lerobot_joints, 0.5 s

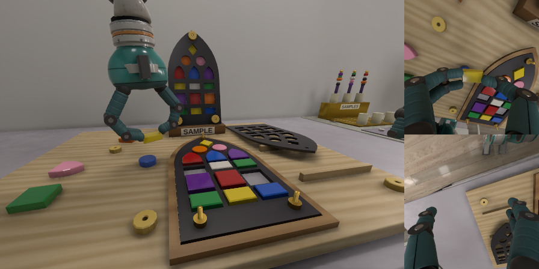R joints 135 100 -109 132 -76 78 145, 375 -299 931, 0 0 -100, 0 100 0, 126, tips 0 -75 146, 12 74 147, -12 74 147. L joints 130 61 -107 114 -76 63 18, 462 116 886, 4 -5 -100, 57 -82 6, 29, tips 0 24 129, 12 -21 131, -12 -21 131. Torso joints 408. Base. Camera 192 5 980, 95 5 -31, 6 -100 0
{"right_j1.pos": 134.9, "right_j2.pos": 99.6, "right_j3.pos": -108.7, "right_j4.pos": 131.8, "right_j5.pos": -76.3, "right_j6.pos": 77.7, "right_j7.pos": 144.8, "right_grip.pos": 100, "right_thumb_x.pos": 0.0, "right_thumb_y.pos": -74.9, "right_thumb_z.pos": 145.6, "right_index_x.pos": 11.5, "right_index_y.pos": 73.6, "right_index_z.pos": 146.7, "right_middle_x.pos": -11.5, "right_middle_y.pos": 73.6, "right_middle_z.pos": 146.7, "left_j1.pos": 130.5, "left_j2.pos": 61.2, "left_j3.pos": -106.9, "left_j4.pos": 113.6, "left_j5.pos": -76.1, "left_j6.pos": 62.6, "left_j7.pos": 17.8, "left_grip.pos": 23, "left_thumb_x.pos": 0.0, "left_thumb_y.pos": 24.4, "left_thumb_z.pos": 129.5, "left_index_x.pos": 11.5, "left_index_y.pos": -21.3, "left_index_z.pos": 130.6, "left_middle_x.pos": -11.5, "left_middle_y.pos": -21.3, "left_middle_z.pos": 130.8, "t1.pos": 408.0, "forward.pos": 0.0, "left.pos": 0.0, "turn_left.pos": 0.0}

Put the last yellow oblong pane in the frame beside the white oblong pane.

{"right_j1.pos": 135.1, "right_j2.pos": 99.6, "right_j3.pos": -108.6, "right_j4.pos": 131.8, "right_j5.pos": -76.2, "right_j6.pos": 77.8, "right_j7.pos": 144.9, "right_grip.pos": 100, "right_thumb_x.pos": 0.0, "right_thumb_y.pos": -74.9, "right_thumb_z.pos": 145.6, "right_index_x.pos": 11.5, "right_index_y.pos": 73.6, "right_index_z.pos": 146.8, "right_middle_x.pos": -11.5, "right_middle_y.pos": 73.6, "right_middle_z.pos": 146.8, "left_j1.pos": 130.1, "left_j2.pos": 49.9, "left_j3.pos": -103.6, "left_j4.pos": 116.6, "left_j5.pos": -78.4, "left_j6.pos": 59.3, "left_j7.pos": 13.8, "left_grip.pos": 11, "left_thumb_x.pos": 0.0, "left_thumb_y.pos": 16.4, "left_thumb_z.pos": 125.5, "left_index_x.pos": 11.5, "left_index_y.pos": -14.3, "left_index_z.pos": 127.5, "left_middle_x.pos": -11.5, "left_middle_y.pos": -14.4, "left_middle_z.pos": 127.8, "t1.pos": 407.2, "forward.pos": -0.1, "left.pos": -0.2, "turn_left.pos": 0.0}
